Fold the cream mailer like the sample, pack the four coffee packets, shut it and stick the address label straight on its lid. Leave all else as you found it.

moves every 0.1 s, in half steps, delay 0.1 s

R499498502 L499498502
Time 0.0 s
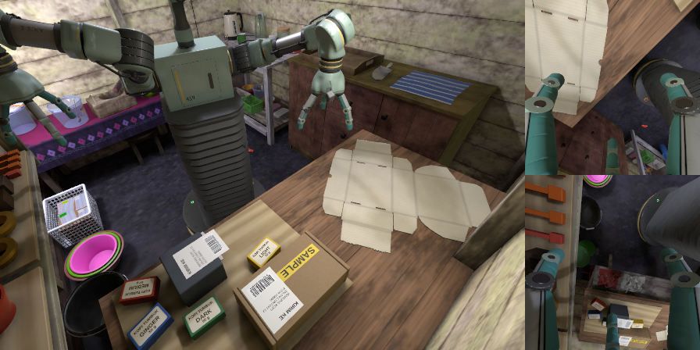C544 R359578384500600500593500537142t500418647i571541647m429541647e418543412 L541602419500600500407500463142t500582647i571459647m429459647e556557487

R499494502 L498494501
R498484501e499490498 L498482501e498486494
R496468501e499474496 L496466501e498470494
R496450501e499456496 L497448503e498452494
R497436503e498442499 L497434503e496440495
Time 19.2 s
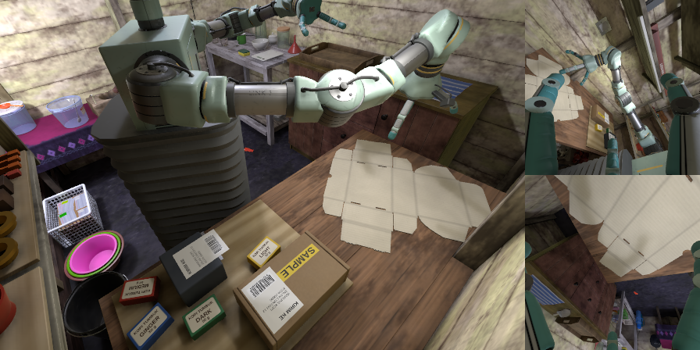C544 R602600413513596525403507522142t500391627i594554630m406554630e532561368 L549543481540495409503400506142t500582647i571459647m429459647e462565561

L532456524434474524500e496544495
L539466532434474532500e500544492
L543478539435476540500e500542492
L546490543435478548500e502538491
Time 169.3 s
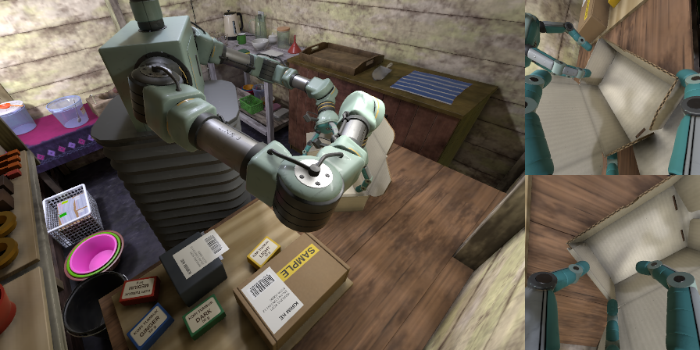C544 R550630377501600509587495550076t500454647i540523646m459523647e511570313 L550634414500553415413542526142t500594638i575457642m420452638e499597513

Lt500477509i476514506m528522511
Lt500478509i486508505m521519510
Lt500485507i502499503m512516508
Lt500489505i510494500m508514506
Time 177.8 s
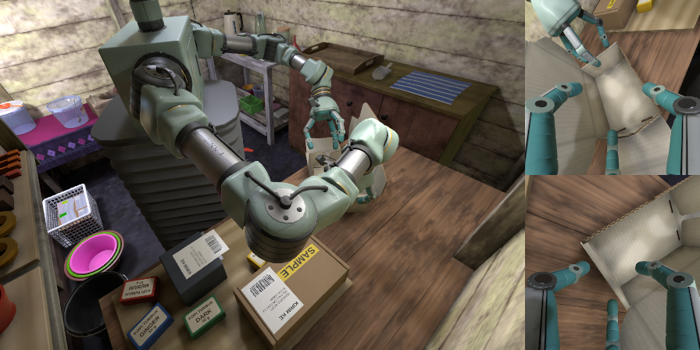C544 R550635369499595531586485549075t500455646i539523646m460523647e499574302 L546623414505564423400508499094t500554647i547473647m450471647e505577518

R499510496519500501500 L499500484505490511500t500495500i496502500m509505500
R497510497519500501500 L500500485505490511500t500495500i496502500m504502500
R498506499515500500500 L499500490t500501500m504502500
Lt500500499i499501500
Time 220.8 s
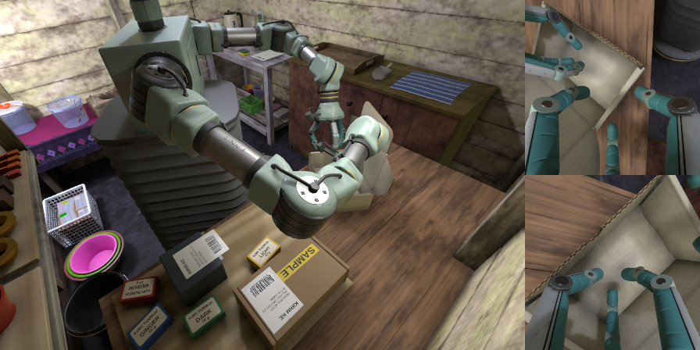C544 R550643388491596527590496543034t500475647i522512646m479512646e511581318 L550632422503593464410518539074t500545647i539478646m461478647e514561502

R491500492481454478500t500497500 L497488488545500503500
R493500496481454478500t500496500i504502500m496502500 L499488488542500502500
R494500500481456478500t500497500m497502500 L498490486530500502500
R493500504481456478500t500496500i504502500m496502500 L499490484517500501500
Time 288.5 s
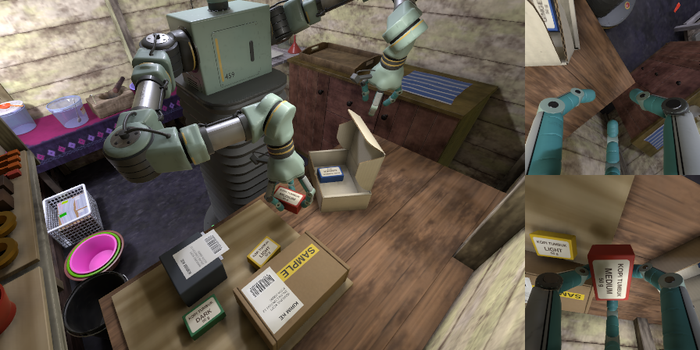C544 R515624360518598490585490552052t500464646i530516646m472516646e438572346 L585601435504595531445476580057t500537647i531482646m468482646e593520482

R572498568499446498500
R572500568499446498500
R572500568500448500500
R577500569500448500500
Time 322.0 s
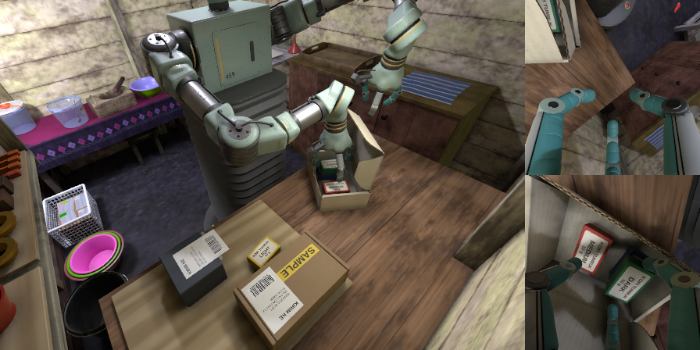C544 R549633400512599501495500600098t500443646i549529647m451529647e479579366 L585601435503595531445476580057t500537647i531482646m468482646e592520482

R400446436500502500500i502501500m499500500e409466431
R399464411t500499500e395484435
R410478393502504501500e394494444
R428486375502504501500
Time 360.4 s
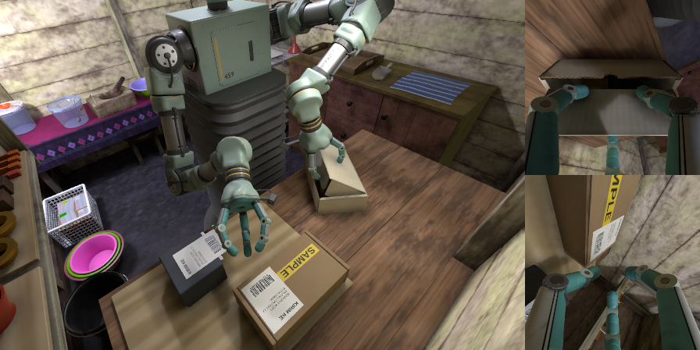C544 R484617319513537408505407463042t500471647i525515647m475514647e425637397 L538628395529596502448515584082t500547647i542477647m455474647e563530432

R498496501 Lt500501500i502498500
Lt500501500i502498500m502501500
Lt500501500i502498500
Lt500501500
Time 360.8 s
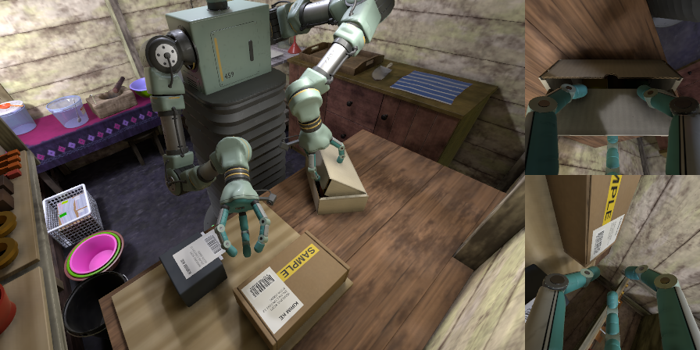C544 R484617318513537408505407463042t500471647i525515647m475514647e425637397 L538628395529596502448515584085t500548647i544476647m454474646e563530432

L499504504
L495514504499500498500t500501500m502501500
L493520504500502500500m503501500
L497518503500502508500t500499500i499500500m504502500
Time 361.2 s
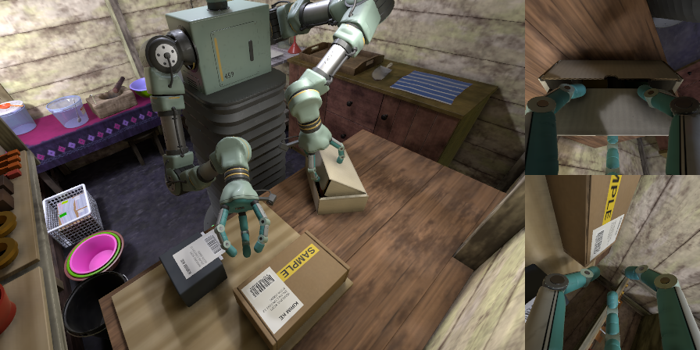C544 R484617318513537408505407463042t500471647i525515647m475514647e425637397 L538630395530595502448515584087t500549647i545475647m453473646e562531431

L499512502499502519500t500497500i496501500m507504500
L501506502498500528500t500494500i493503500m510506500
L497504503498500536500
L492504502498500542500t500496500i496502500m508504501
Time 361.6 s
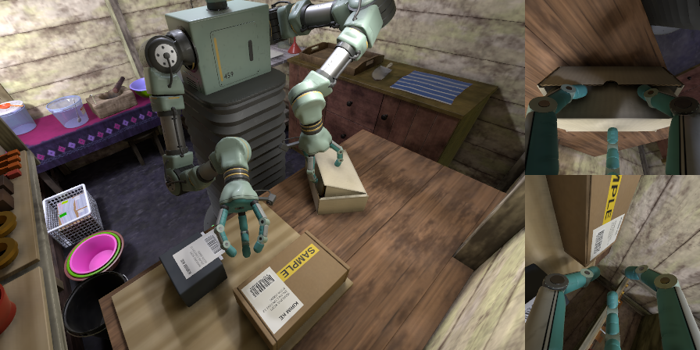C544 R484617318513537408505407463042t500471647i525515647m475514647e425637397 L537631395520598501447510584082t500547647i541477647m455474646e568534434

L490506503497500547500t500499499m507504500
L492506502498500549500m506503500
L499506502498500542500t500494499i495502499m513507499
L505502503498500530500
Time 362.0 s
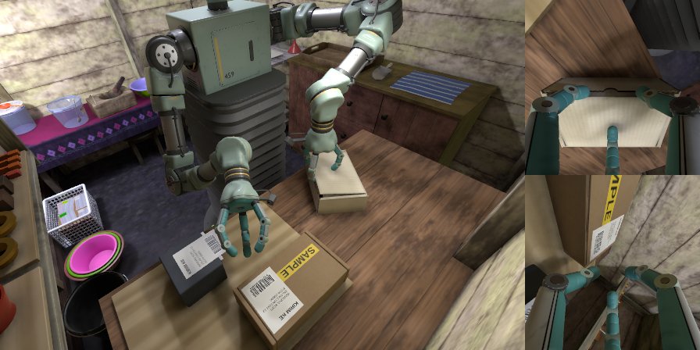C544 R484617318513537408505407463042t500471647i525515647m475514647e425637397 L535632395496600500446498584076t500545646i539478646m458476646e578541443

R499498502 L505502503t500489499i490506498m515509498
L507500502t500502501i501499501m500500501
L507500502t500500501i499500501m500500501
L509500502t500502501i502498501m496498502
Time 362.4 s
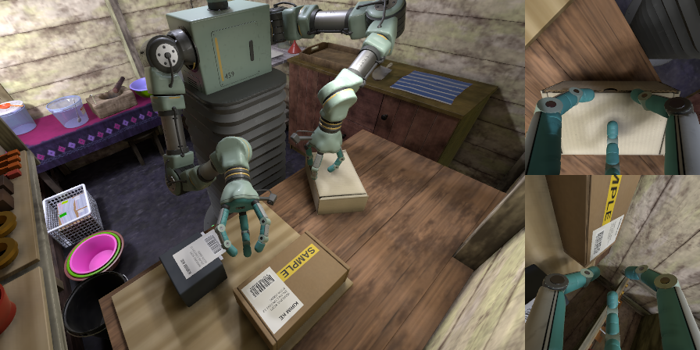C544 R484617319513537408505407463042t500471647i525515647m475514647e425637397 L536632395489599499446495584063t500541646i535480646m468481645e581544446

L511500503499500502500t500497500i496502500m501501501
L513500502t500490498i487507497m510505498
L513500502t500483495i479512493m517510494
L511500503501500502500t500475492i471517487m527515488
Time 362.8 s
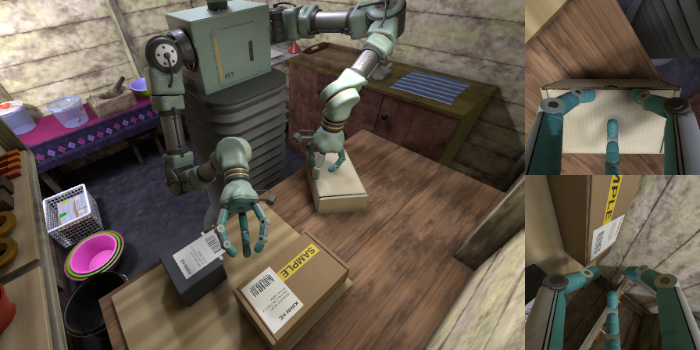C544 R484617318513537408505407463042t500471647i525515647m475514647e425637397 L538633395488599499446494584041t500531645i524486644m476486643e582544447

L507498502500500494500t500503502i505497503m494497503
L501500502502500479500i514492506
L496502501500500465500
L492506502501500460500
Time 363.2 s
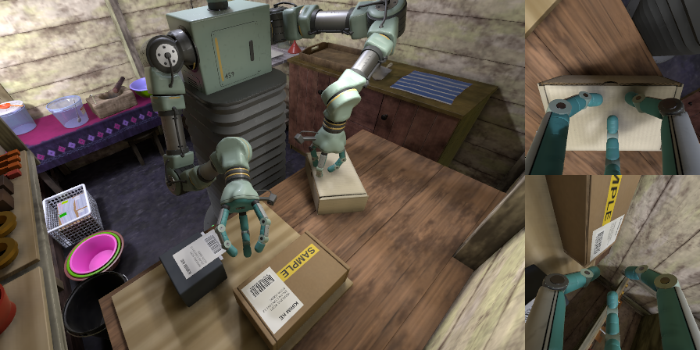C544 R484617319513537408505407463042t500471647i525515647m475514647e425637397 L539633395496600500446498584045t500533646i526484646m475486645e580542444

L492512502501500462500m494496502
L494516502501500468500m498498500
L497506503501500477500m499499500
L499490502501500489500t500501501i502499501
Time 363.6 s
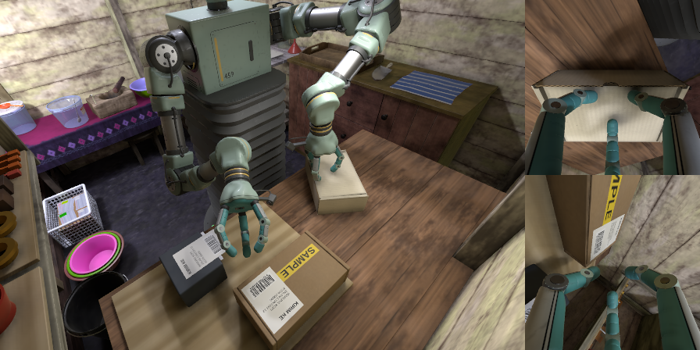C544 R484617319513537408505407463042t500471647i525515647m475514647e425637397 L538634395514599501446507584051t500533646i529483646m470482646e572537437

L501472504499500498500t500502501
L503456503499500504500
L506446505t500496499i496503499m504503499
L511448509t500486496i484510494m516509495
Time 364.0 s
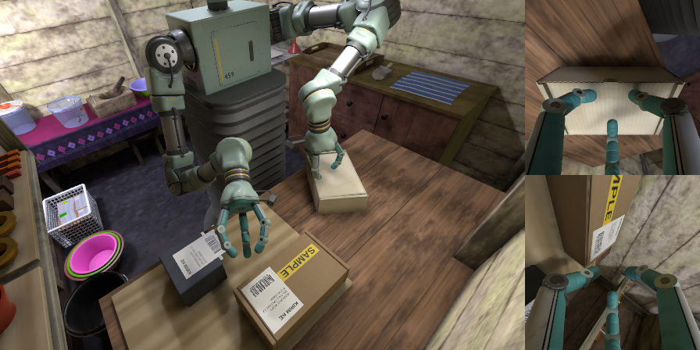C544 R484617318513537408505407463042t500471647i525515647m475514647e425637397 L539629395515599501446507584052t500534647i530483647m471483646e572533438

L524458518499500504500t500495500i495503500m504502500
L546466530499500511500t500500501i500500501
R498500509500510500500t500501500e518502503 L571474542499500517500t500496499i495503499m505503499e578512587
R496506522500524500500 L596480555500500521500t500499500i500500501m500500501
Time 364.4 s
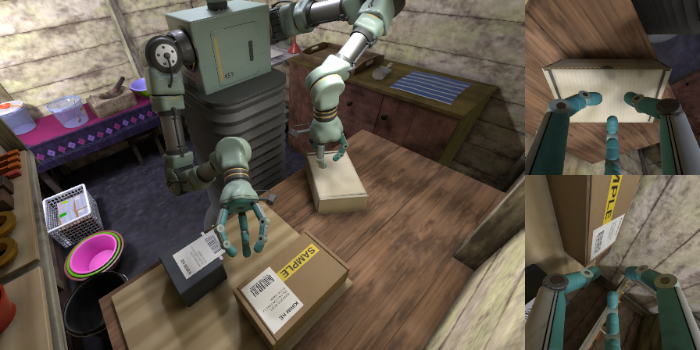C544 R483617318512537408505407463042t500471647i525515647m475514647e425637397 L544623398510599500446505584037t500527646i523487646m477486646e578530446

R494512535500540500500t500501500i499499500m501500500 L611486565499500523500t500497501i498501501m502502501
R492516544500548500500t500501500 L621488570499500525500t500496500i495502499m504503499
R491514540500544500500e573508543 L602490562500500521500t500499501i500500501m500500501
R493508527500530500500e539500511 L564492541t500495498i493504497m507504497
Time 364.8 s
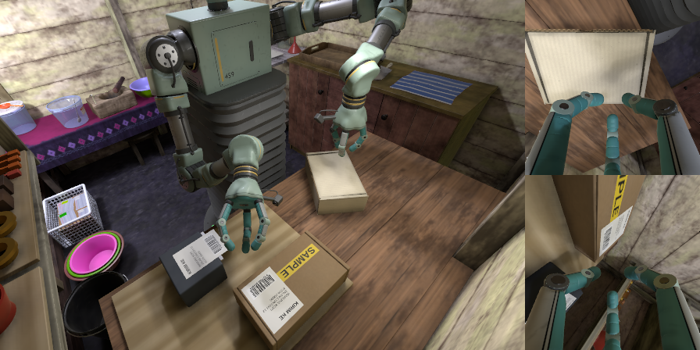C544 R482620324492537408496407463040t500472647i524514647m476514647e437640405 L561622408497600500446499584027t500523646i518489645m481489645e592535467

Rt500501500i499500500m501499500e505492482 Lt500501500i503499501m498499501
R493504511500516500500 L504496505501500502500t500501501
R489510518500526500500
R491512526500530500500
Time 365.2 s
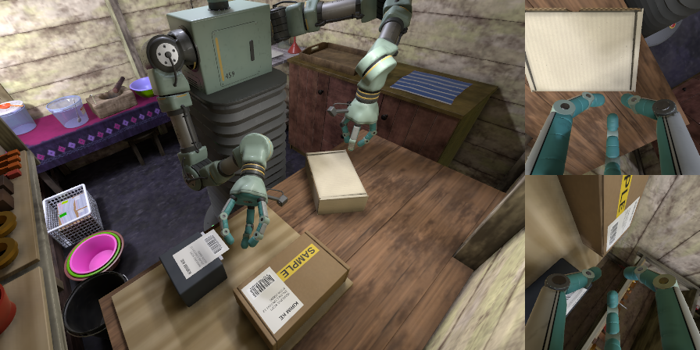C544 R481621326482537409493407463038t500473647i523514647m477514647e439639404 L565621410495600500446497584030t500524647i520489646m480489646e594536471

R496506522500524500500e532498509
Rt500501500i499499500m501500500e508494485
R493502512500516500500
R490510522500528500500e532494503
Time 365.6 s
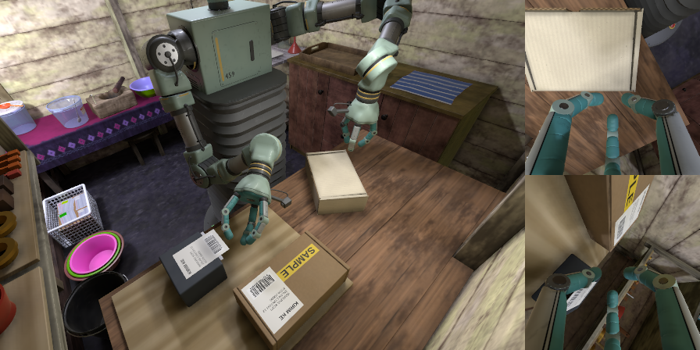C544 R480622329472537411489407465037t500474647i523513647m477513647e443639405 L565621411494600500446497584031t500524647i521489646m479488646e594536471

R488512524500532500500e537494504
Re519490488
Re497490470
R497498503t500501500m501499500e487488462
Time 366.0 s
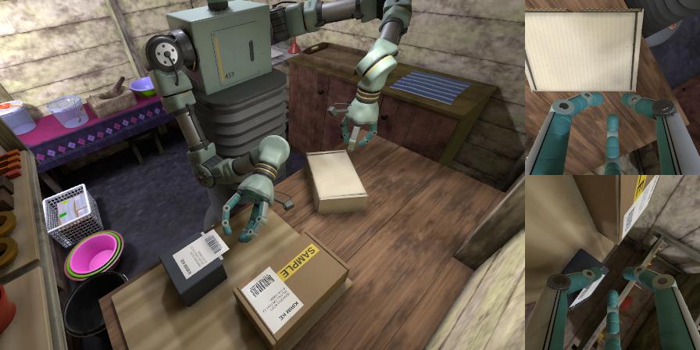C544 R479624332460537416484407467036t500474647i522513647m477513647e446638405 L565621411494600500446497584031t500524647i521489646m479488646e594536471

R493502511500512500500e504492480
R490508522500528500500
R490510524502530499500
R495506518e532494509
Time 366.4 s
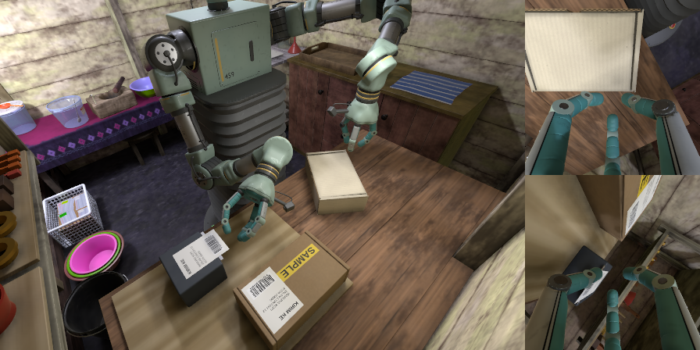C544 R477625334452537421481407468035t500475647i522513647m478513647e449637404 L565621411494600500446497584031t500524647i521489646m479488646e594536471

R497502509500510500500e507492488
Ri499499500e492490473
R494504508500512500500
R489508520500526500500
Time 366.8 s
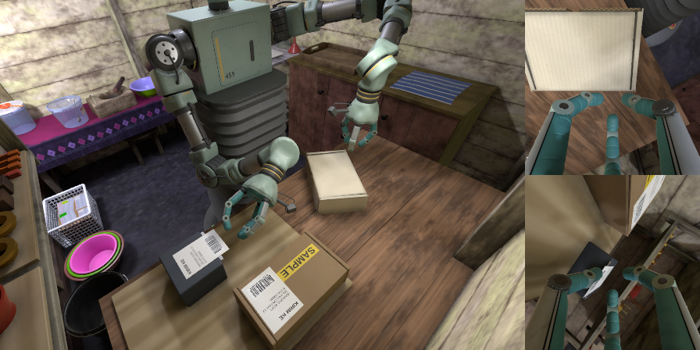C544 R477626336448537423479407469034t500475647i522512647m478513647e449636403 L565621411494600500446497584031t500524647i521489646m479488646e594536471

R491510526500532500500
hold
Re517496501
R495502510500512500500t500501500i499500500m501499500
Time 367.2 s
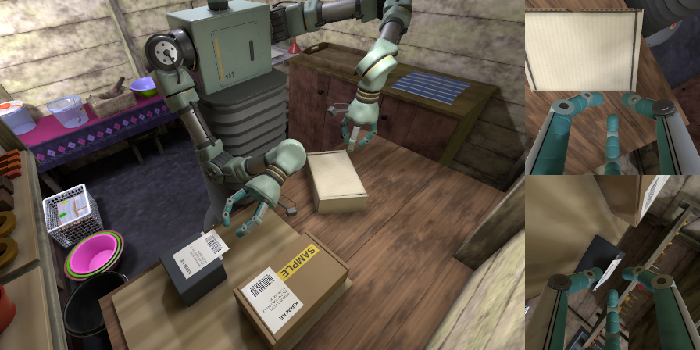C544 R476627339438537431476407472034t500475647i522512646m478513647e455636407 L565621411494600500446497584031t500524647i521489646m479488646e594536471

R491508517499526498500
R488512522499532498500
R491508519
R495504512500512500500
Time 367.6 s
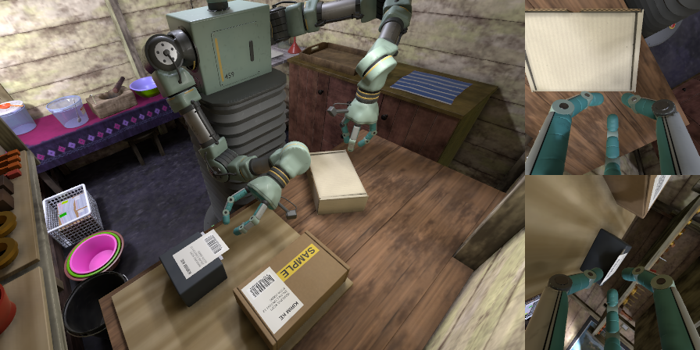C544 R475629342429537440471407476032t500476647i521512646m479512647e460635410 L565621411494600500446497584031t500524647i521489646m479488646e594536471

hold
hold
R496498501
hold
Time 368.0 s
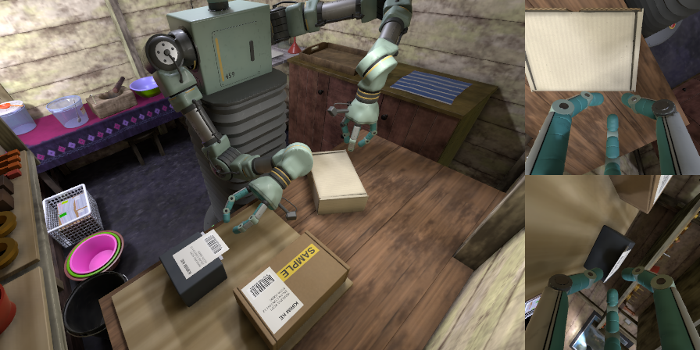C544 R474629342428537441471407477032t500476647i521512646m479512647e461635410 L565621411494600500446497584031t500524647i521489646m479488646e594536471

hold
hold
L496498499
hold
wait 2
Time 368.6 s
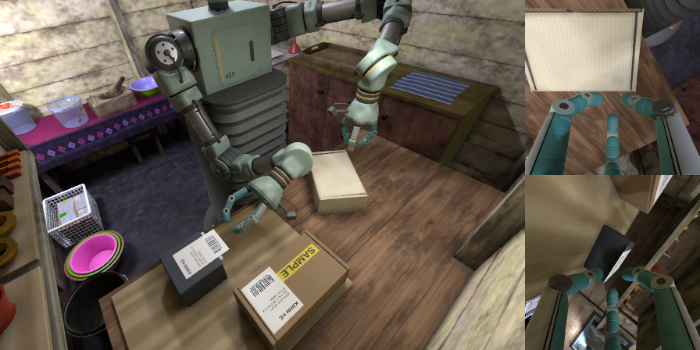C544 R474629342428537441471407476032t500476647i521512646m479512647e461635410 L565621411494600500446497584031t500524647i521489646m479488646e594536471

hold
R486504489t500501500i499499500m502499500
R473512481
R463516473t500501500m501500500
R460516472e475506485
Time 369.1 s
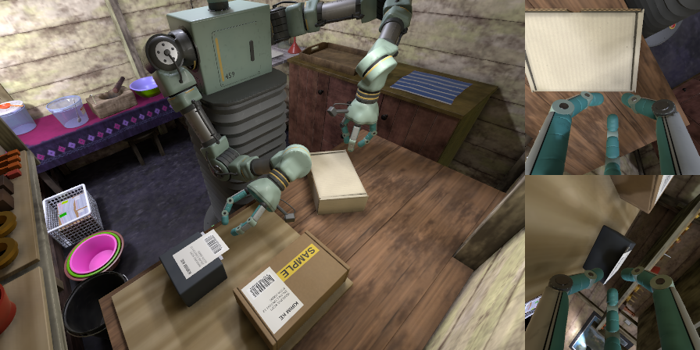C544 R472630340428537441471407476030t500477647i520511646m481511647e458635409 L565621411494600500446497584031t500524647i521489646m479488646e594536471

R465510475e480504489
R468504478t500501500m501499500
R471500479i499500500m500499500
R473498481
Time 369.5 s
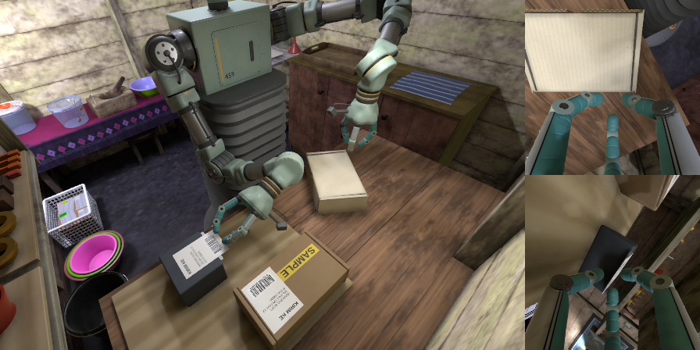C544 R467632336428537441471407476029t500477647i520511646m481511647e455636407 L565621410494600500446497584031t500524647i521489646m479488646e594536471

R479498485
hold
hold
Rt500504500i497498500m504498500
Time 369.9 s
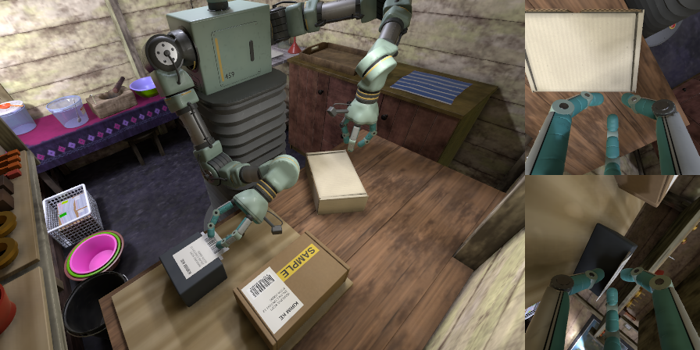C544 R465632334428537441471407476028t500478647i519511646m481510647e453636406 L565621410494600500446497584031t500524647i521489646m479488646e594536471

Rt500505500i496498500m505498500e509498503
Rt500505500i496498500m505498500
Rt500505500i496497500m505497500
Rt500505500i496497500m505497500
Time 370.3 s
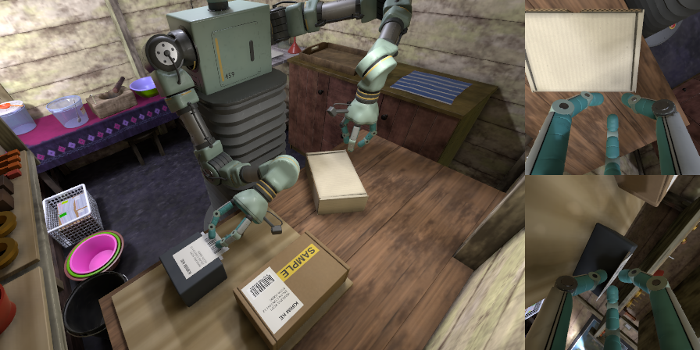C544 R465632334428537441471407476017t500483647i515509646m486508647e454636407 L565621410494600500446497584031t500524647i521489646m479488646e594536471

Rt500505500i496497500m505497500
Rt500505500i496498500m505497500
Rt500505500i496498500m505497500
Rt500505500i496498500m506497499
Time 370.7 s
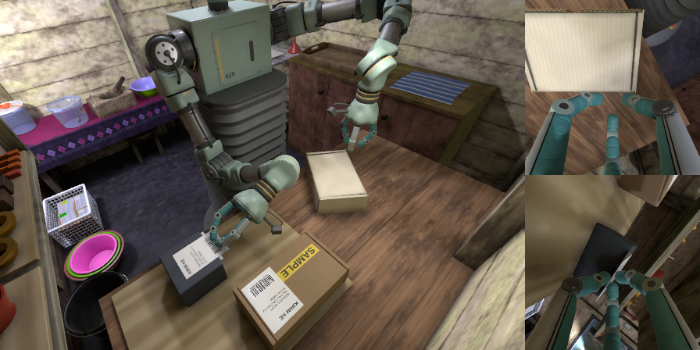C544 R465632334428537441471407476007t500489647i511506647m491506648e454636407 L565621410494600500446497584031t500524647i521489646m479488646e594536471

Rt500506500i495497500m506496499
Rt500505499
Rt500501499i494496499
Rt500508496i492494495m509492494
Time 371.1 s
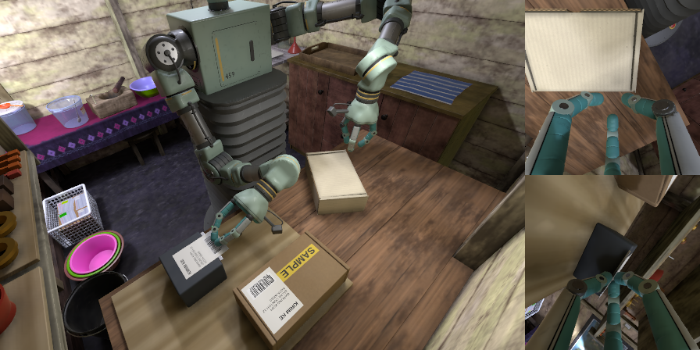C544 R465632334428537441471407477003t500490648i508506648m494506649e454636407 L565621411494600500446497584031t500524647i521489646m479488646e594536471

Rt500515492i485490489m516488488
Rt500520488i480487483m522485482
hold
Ri480486485
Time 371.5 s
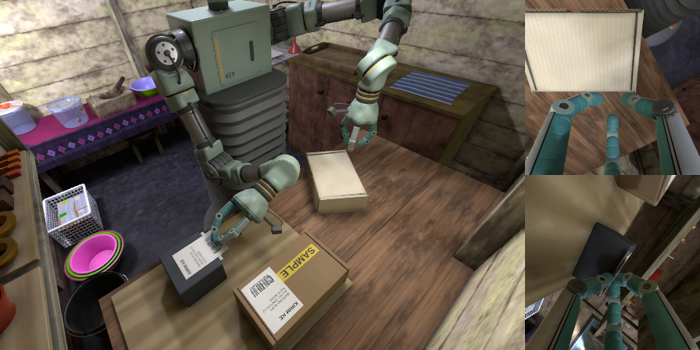C544 R465631334428537441472407477000t500493646i506506646m496506647e454636407 L565621411494600500446497584031t500524647i521489646m479488646e594536471

Rt500517490e511498507
hold
hold
R498504501
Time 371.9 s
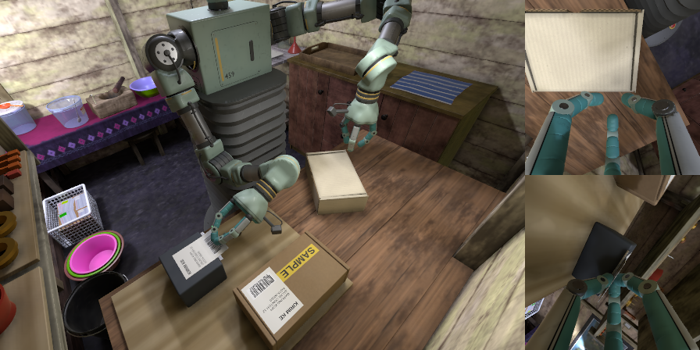C544 R465631334428536441472407477000t500494646i506506646m496506647e454636408 L565621411494600500446497584031t500524647i521489646m479488646e594536471

Re510500505
R498502501
R498494501
R498484501
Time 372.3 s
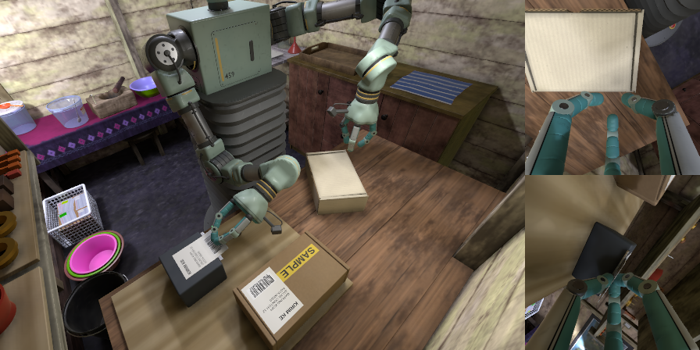C544 R465631334428536441472407477000t500494646i506506646m496506647e455637409 L565621411494600500446497584031t500524647i521489646m479488646e594536471

R498474501
R498466501e521490500
R501452504e526488496
R502440506
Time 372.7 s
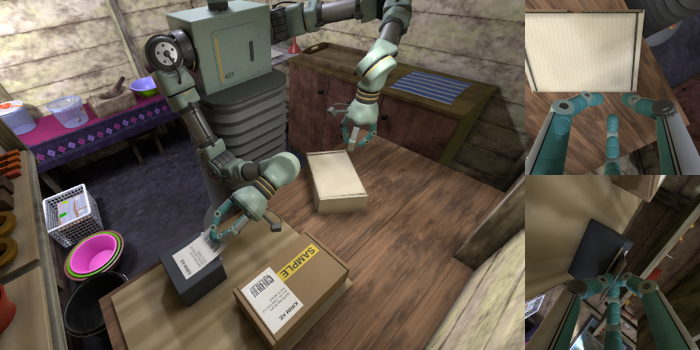C544 R465627334428537441471407476000t500494646i506505646m496505647e457636409 L565621410494600500446497584031t500524647i521489646m479488646e594536471

R502432506
R502428506e538480489
R504428505
R504430505
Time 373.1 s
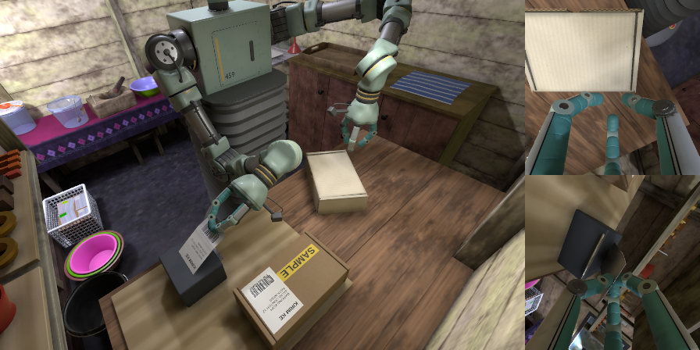C544 R465617335429538441471407476000t500494646i506505646m496505647e462633408 L565621411494600500446497584031t500524647i521489646m479488646e594536471

R501448504
hold
hold
hold
